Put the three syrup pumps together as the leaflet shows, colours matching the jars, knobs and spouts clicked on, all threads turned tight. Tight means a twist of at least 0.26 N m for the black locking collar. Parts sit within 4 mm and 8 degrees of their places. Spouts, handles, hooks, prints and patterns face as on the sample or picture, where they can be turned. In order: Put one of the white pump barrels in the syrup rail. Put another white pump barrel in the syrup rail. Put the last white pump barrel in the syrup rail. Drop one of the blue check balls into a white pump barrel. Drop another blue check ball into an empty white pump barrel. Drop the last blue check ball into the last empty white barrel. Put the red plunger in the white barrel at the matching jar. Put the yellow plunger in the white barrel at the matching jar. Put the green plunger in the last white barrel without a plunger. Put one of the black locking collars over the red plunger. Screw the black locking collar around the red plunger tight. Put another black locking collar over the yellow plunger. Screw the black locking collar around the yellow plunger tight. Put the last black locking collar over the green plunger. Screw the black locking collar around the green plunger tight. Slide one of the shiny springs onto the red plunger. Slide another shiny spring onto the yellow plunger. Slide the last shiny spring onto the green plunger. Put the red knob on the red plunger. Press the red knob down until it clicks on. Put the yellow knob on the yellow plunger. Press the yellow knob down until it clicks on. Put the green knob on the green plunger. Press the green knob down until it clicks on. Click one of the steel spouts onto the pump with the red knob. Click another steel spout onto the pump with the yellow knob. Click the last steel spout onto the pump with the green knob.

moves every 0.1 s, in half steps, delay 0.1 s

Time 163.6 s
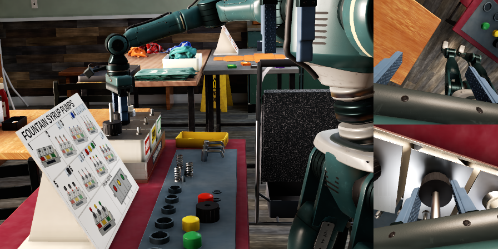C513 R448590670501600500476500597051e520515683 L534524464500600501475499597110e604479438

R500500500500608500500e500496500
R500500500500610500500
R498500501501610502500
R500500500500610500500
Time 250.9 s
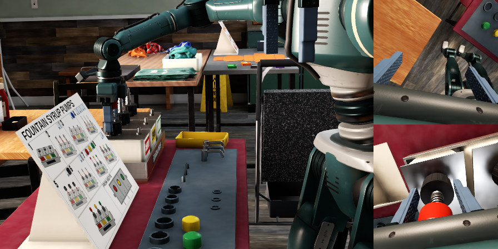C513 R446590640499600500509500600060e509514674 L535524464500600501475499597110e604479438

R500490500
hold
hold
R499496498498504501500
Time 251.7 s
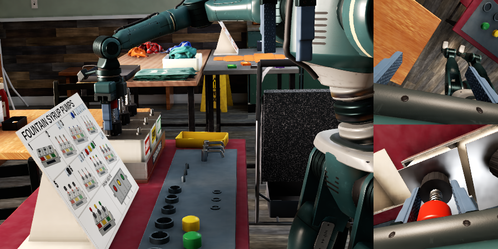C513 R446589640500600500526500597051e510514675 L534524464500600500475500597110e604479438

R499498498500506500500
hold
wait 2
R499498498500548500500
R499498498500584500500e500492500
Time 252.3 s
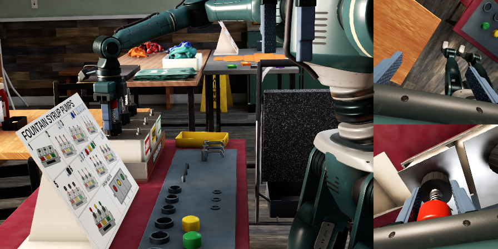C513 R446589640500600500532500595050e510514675 L534524464500600500475500597110e604479438

R499498498500564500500
R499498498500528500500
hold
hold
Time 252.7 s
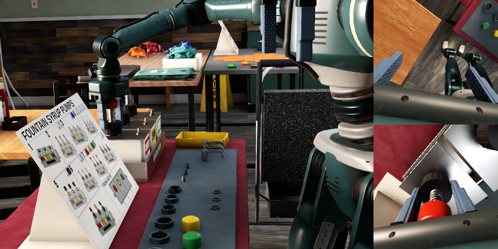C513 R446589640500600500563500578050e509513674 L534524464500600500475500597110e604479438

R499500498500546500500
R499500498500584500500
R501500497500564500500
R501500497500526500505
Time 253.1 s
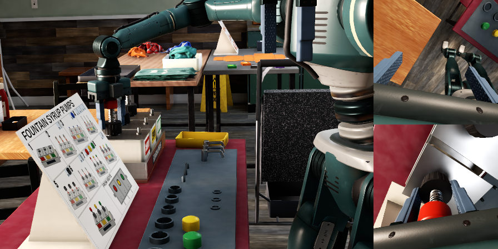C513 R446589640500600500586500552051e509513674 L534524464500600500475500597110e604479438

R499500498500508500492
R499500498500504500504
hold
hold
R499500498500546500500
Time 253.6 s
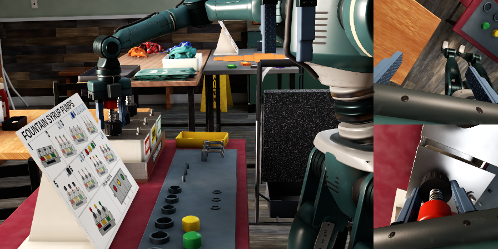C513 R446589640500600500588500547050e510513674 L534524464500600500475500597110e604479438

R499500498500584500500
R498500501500564500500
R498500501
R498500501500508500500
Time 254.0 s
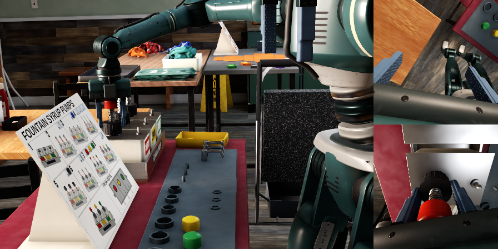C513 R446589640500600500600500510050e510514675 L534524464500600501475499597110e604479438

hold
R498500501500510500500e500492500
R498500501500546500500e500492500
R499502498500580500500
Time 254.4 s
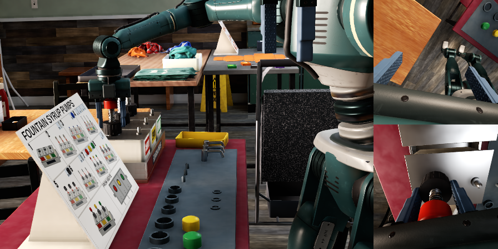C513 R446589640500600500600500503050e510513675 L534524464500600500475500597110e604479438

R499502496500562500500
R498500501500528500500
hold
hold
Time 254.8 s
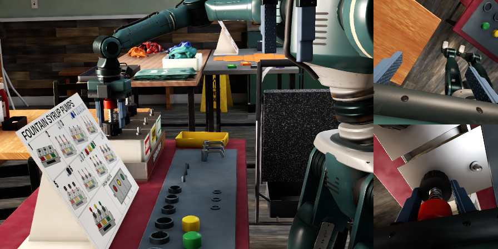C513 R446589640500600499595500470050e509513674 L534524464500600501475499597110e604479438

R501500502502546499500
R501502502502584499500
R499502498500564500500
hold
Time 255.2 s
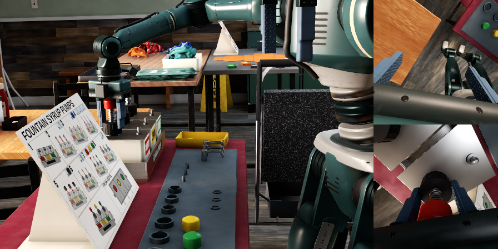C513 R446589640500600500579500439051e509514674 L534524464500600500475500597110e604479438

R501500502500508500500
hold
hold
R500500500500496500500
R500500500500490500500
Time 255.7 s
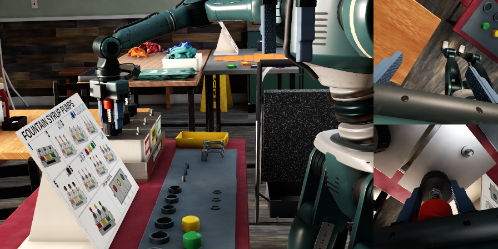C513 R446589640500600500577500436050e509514674 L534524464500600501475499597110e604479438

R501500502500490500500
R501500502500494500500
hold
hold
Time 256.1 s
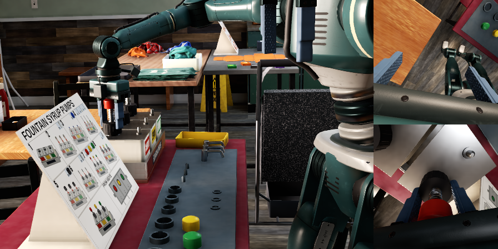C513 R446589640500600500579500439050e509514674 L534524464500600501475499597110e604479438

R501500502500520500500e497492499
R501502502500538500510
R500502500500532500500
hold
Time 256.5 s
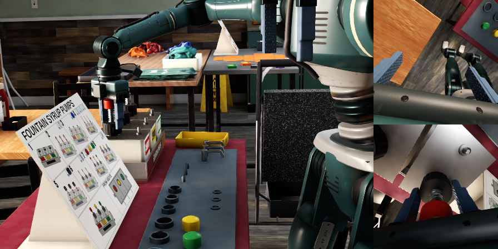C513 R446590640500600500567500426060e509513674 L534524464500600500475500597110e604479438

R499498498500504500500
R500496500
R500482500
R500462500
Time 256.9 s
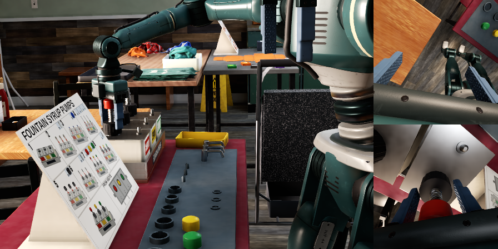C513 R446588640500600500566500425060e510512675 L534524464500600501475499597110e604479438

R500432500
R501408497500498500500
R507404485500492500500
R516418468500482500491
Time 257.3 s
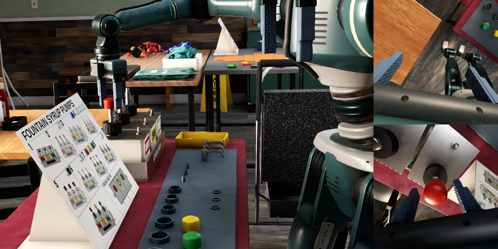C513 R446570639500600500568500427060e512508676 L534524464500600501475500597110e604479438

R529452442500472500500e496478495
R540488419501466497500
R545512408499464498500
R545524408500464500500
